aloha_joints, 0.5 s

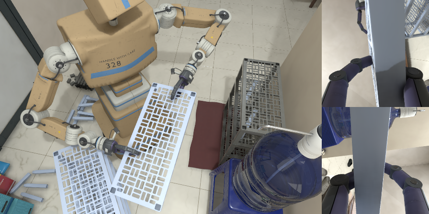R joints 22 49 -39 110 4 2 54, 521 -179 718, 77 64 2, 9 -13 99, 0, tips 0 -2 143, 0 14 148. L joints 80 67 -90 135 -8 -7 71, 399 94 774, 40 -87 -29, -9 27 -96, 0, tips 0 5 143, 0 -10 145. Torso joints 232. Camera 872 -267 1588, -47 29 -83, 54 84 -1
[1.388, 1.164, -1.569, 2.356, -0.135, -0.119, 1.238, 0.00, 0.000, 0.005, 0.143, 0.000, -0.010, 0.145, 0.385, 0.848, -0.685, 1.923, 0.062, 0.043, 0.944, 0.00, 0.000, -0.002, 0.143, 0.000, 0.014, 0.148, 0.232]

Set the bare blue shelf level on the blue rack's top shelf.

[1.448, 0.719, -1.584, 2.284, -0.239, -0.420, 1.375, 0.00, 0.000, -0.019, 0.128, 0.000, 0.034, 0.110, 0.292, 1.034, -0.569, 1.775, 0.097, 0.300, 1.118, 0.00, 0.000, 0.011, 0.135, 0.000, -0.005, 0.140, 0.233]
